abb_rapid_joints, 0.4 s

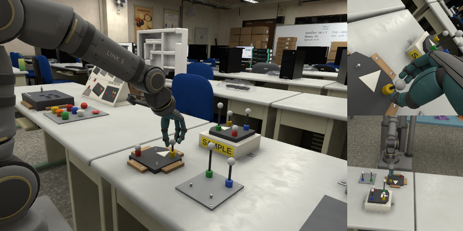R joints -11 -2 -9 120 3 26 -5, 478 29 66, -2 0 -100, 100 7 -2, 27, tips 12 19 104, 18 59 105, 4 59 105. Torso joints 327. Base. Camera 34 -434 326, 67 69 -28, 72 -69 2
MoveAbsJ [-10.7,-1.7,-9.2,119.6,3.1,26.0,-5.1], vmax, fine, tool0;
g_MoveTo 27.1;
Set_thumb [12.0,19.3,104.2];
Set_index [17.8,58.8,105.0];
Set_middle [3.8,59.3,105.1];
Set_torso [326.9];
Set_base [0.0,0.0,0.0];

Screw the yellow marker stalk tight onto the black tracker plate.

MoveAbsJ [-3.8,8.8,-14.2,107.6,43.8,51.7,-82.8], vmax, fine, tool0;
g_MoveTo 27.5;
Set_thumb [12.2,19.4,104.2];
Set_index [17.8,58.9,104.9];
Set_middle [3.8,59.2,105.1];
Set_base [0.0,0.1,0.0];
